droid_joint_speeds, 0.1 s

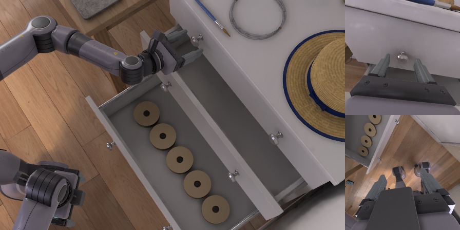R joints 109 -3 -83 74 -73 101 -100, 399 59 546, 0 0 -100, 0 -100 0, 94. L joints 53 59 -48 87 6 -71 -106, 601 557 466, 65 67 -35, 72 -69 0, 65. Torso joints 142. Camera 681 -18 1568, -8 30 -95, 98 17 -3

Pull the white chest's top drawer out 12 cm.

[0.00, 0.00, 0.00, 0.00, 0.00, 0.00, 0.00, 0.00, 0.05, -0.10, -0.02, -0.33, -0.03, 0.24, -0.05, 0.31, 0.000]
